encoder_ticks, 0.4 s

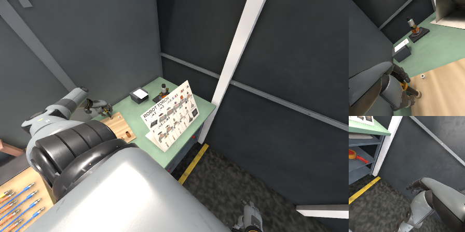R joints -48 17 -27 123 -22 -39 29, 287 -199 833, 0 1 -100, 100 0 0, 96, tips 17 -13 122, 29 106 123, 6 107 125, -18 107 121. L joints -24 65 18 46 115 -51 -68, 213 788 885, 0 0 -100, -99 -14 0, 34, tips 17 -22 123, 26 -72 124, 6 -72 124, -13 -40 67. Torso joints 797. Base. Head 40 52. Camera 108 49 1545, 48 40 -78, 64 -77 0
1504,2237,1737,3444,1802,1609,2383,96,17,-13,122,29,106,123,6,107,125,-18,107,121,1771,2789,2253,2574,3355,1473,1270,34,17,-22,123,26,-72,124,6,-72,124,-13,-40,67,797,0,0,2048,2503,2635

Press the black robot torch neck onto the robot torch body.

1504,2237,1738,3444,1802,1609,2383,96,17,-13,122,29,106,124,6,107,125,-18,107,121,1771,2789,2252,2574,3354,1474,1271,26,17,-26,123,26,-68,124,6,-67,124,-13,-40,67,797,0,0,2048,2503,2635
